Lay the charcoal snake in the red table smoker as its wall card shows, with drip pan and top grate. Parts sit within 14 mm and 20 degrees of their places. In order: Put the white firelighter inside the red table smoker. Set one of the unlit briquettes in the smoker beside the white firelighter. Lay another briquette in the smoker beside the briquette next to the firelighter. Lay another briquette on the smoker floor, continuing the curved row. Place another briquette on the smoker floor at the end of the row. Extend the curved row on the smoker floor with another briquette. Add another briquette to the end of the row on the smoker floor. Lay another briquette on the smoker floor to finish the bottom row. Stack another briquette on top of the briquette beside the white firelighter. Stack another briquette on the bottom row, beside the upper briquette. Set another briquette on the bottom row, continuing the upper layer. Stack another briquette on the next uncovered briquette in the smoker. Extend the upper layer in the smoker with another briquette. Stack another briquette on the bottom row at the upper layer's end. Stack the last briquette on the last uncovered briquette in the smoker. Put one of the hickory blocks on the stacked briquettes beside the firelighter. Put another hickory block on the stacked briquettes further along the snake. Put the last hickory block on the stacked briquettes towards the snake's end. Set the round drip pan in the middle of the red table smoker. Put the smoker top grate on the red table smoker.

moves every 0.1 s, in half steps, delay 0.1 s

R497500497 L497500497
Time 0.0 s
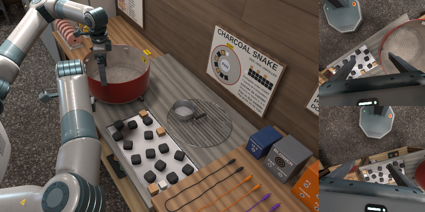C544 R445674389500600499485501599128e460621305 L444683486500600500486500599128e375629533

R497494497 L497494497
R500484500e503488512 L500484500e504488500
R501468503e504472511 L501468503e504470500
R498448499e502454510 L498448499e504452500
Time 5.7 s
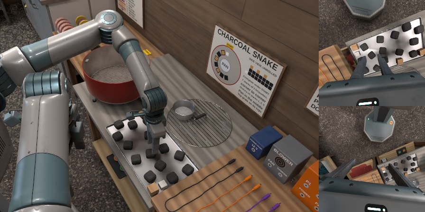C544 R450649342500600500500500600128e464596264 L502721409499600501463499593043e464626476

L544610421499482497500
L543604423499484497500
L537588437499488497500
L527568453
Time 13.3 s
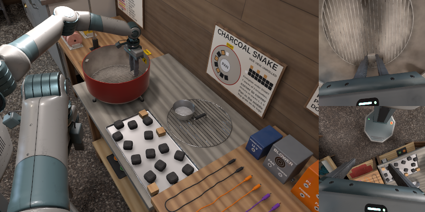C544 R450649342500600500499500600128e464597263 L472734559500600500441500581029e404640525

L503508503
hold
hold
L502506505500500500511
hold
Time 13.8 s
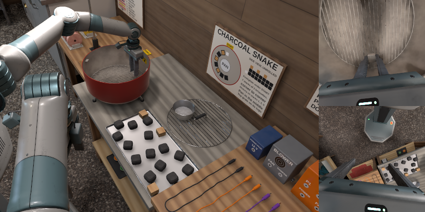C544 R450649342500600500499500600128e464597263 L472734559500600500441500581029e404640525

hold
hold
L505496504
L504476502
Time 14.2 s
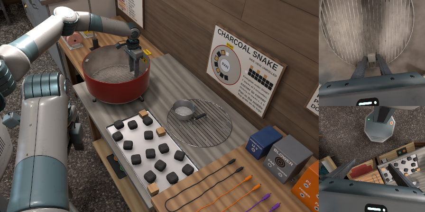C544 R450649342500600500499500600128e464597263 L472734559500600501441500581040e403640525

L506446496
L506414485
L510394467
L513386447
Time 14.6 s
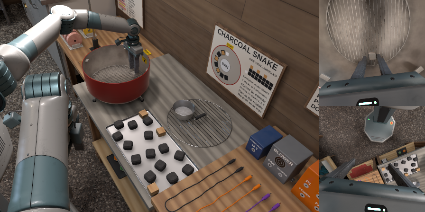C544 R450649342500600500499500600128e464597263 L472724557501600500441500581040e399637526

L515396421499502502500
L520410402
L522428385499504502500
L526446373497506501500
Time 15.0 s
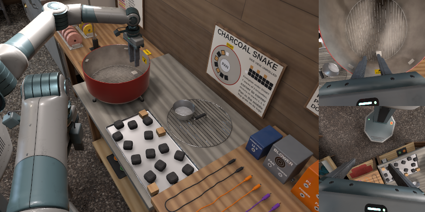C544 R450649342500600500499500600128e464597263 L474708546501600501441500581040e395635527

L524462366497506501500
L524476362497506501500e505484498
L523486359497506501517
L522494357497508501500
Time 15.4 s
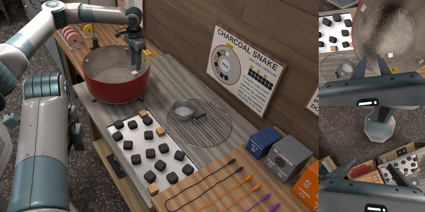C544 R450649342500600500499500600128e464597263 L478699522501600501444499583040e396632526

L518504355497508501500
L512514354
L503532359497506503500e535488489
L490554369497506503500e534492489
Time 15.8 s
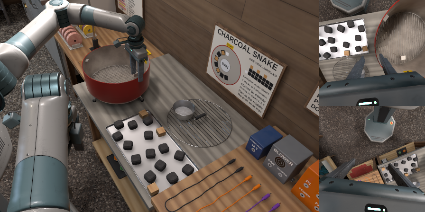C544 R450649342500600500499500600128e464597263 L480699498501600501447499585057e403630525

L481582389497508501500e526500492
L475608412497508501500
L477628437
L480640456496506500500
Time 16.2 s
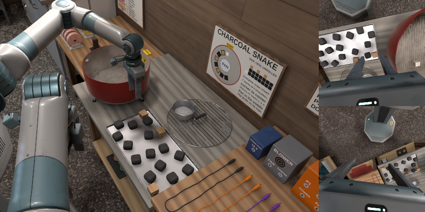C544 R450649342500600500499500600128e464597263 L477711480500600501451499587057e408632523

L487644470496506500500
L491644481497506501500e528530491
L496630489e529524489
L501604494498504499500
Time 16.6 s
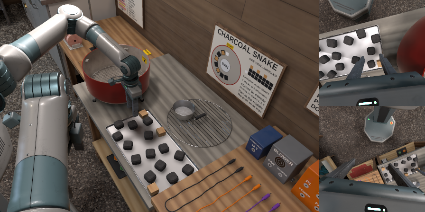C544 R450649342500600500499500600128e464597263 L475734475499600500453499589057e414638521

L501572498
L500540500
hold
L503508503
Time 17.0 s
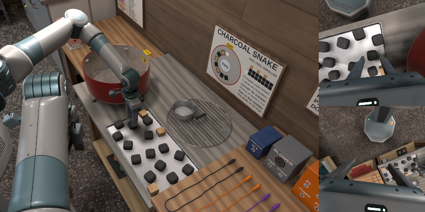C544 R450649342500600500499500600128e464597263 L474745474500600500455500589057e416640520

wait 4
L503504503
hold
hold
L503524503
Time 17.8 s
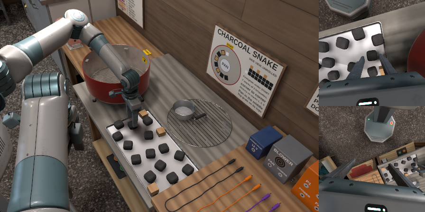C544 R450649342500600500499500600128e464597263 L475745474500600500455500589057e416640520

L503542503
L503548503
L503540503
L503526503
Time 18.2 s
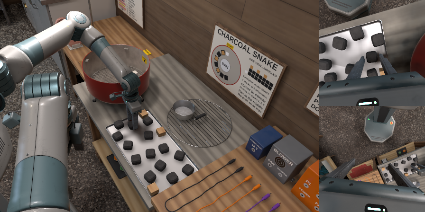C544 R450649342500600500499500600128e464597263 L475751474500600500455500589057e417642519

hold
hold
L502506501
L502506501502500501477
hold
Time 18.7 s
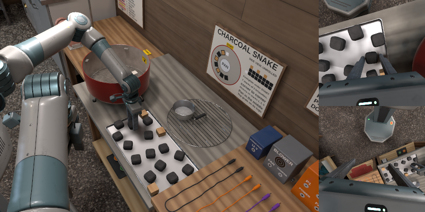C544 R450649342500600500499500600128e464597263 L475753474500600500455500589057e418643519

hold
hold
L503500503
L503484503
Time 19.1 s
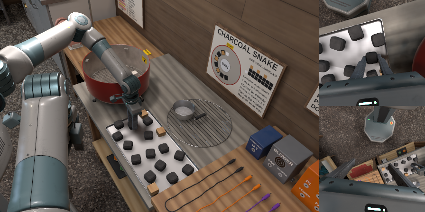C544 R450649342500600500499500600128e464597263 L475753474500600501455499589043e419643519

L503462503
L503428503
Re488496477 L502400505e459458519
L500378511499504502500e452454520
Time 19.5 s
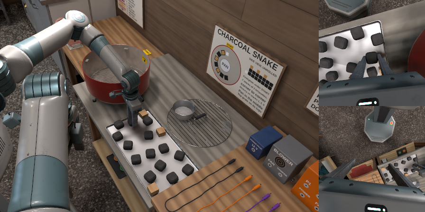C544 R450649342500600500499500600128e464597263 L475742475500600501455500589043e415640521

L498366514499508502500e447454520
L498364523499516502500e445460520
L496364529499524502500e450462515
L495368541499532502500
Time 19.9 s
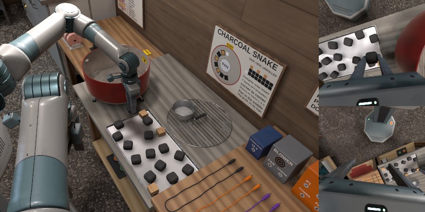C544 R450649342500600500499500600128e464597263 L474719478501600500461500592043e407633524

L492374553501536503500
L489386574501538503500
L485402594501540503500
L482432615499540502500
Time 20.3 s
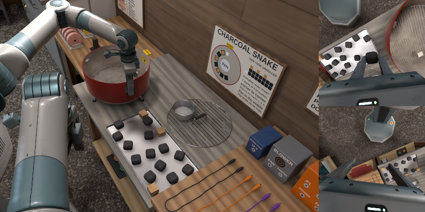C544 R450649342500600500499500600128e464597263 L472699488500600500482500598043e398631526

L478460628499540502500
L478488639502540501500
L478506643502540501500
L482520645502538501500
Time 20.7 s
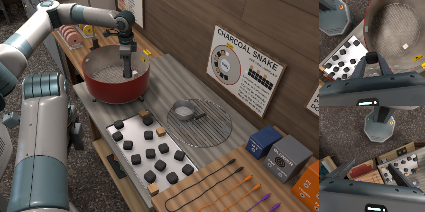C544 R450649342500600500499500600128e464597263 L468694510500600499505501600043e388634528

L484532644502538501500
L486546640502538501500
L488554639503540499500
L493566635502540501500
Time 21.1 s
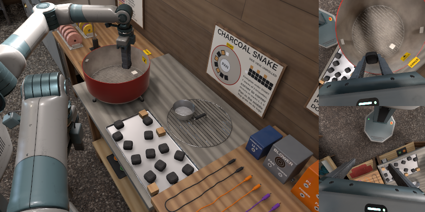C544 R450649342500600500499500600128e464597263 L465699532500600499526501596043e384637529

L494574631503538499500
L497584625502532501500
L497594619503524499500e507502499
L500602609e519502497
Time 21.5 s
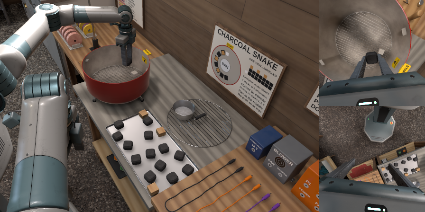C544 R450649342500600500499500600128e464597263 L464711553499600499544501590043e387638528

L501608597503508499500e523504497
L502606575e521508496
L502598555e516510498
L502582534e504510500
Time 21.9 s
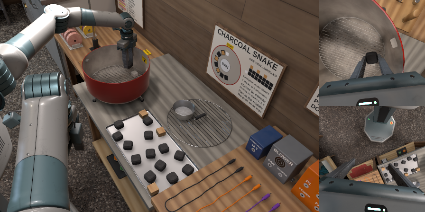C544 R450649342500600500499500600128e464597263 L463727566500600500548500588043e396639527

L502564521e494506504
L501540512
L503522508
hold
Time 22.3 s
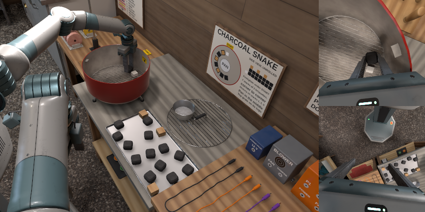C544 R450649342500600500499500600128e464597263 L463735567500600500548500588043e400640526

hold
hold
hold
L504506506499500502511
hold
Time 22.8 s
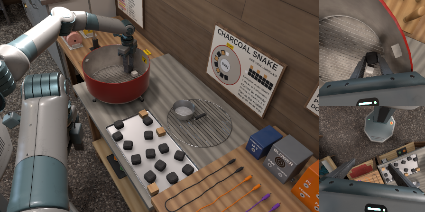C544 R450649342500600500499500600128e464597263 L463735568500600501548500588055e400640526

hold
hold
L503504503
L503488503
L505466498
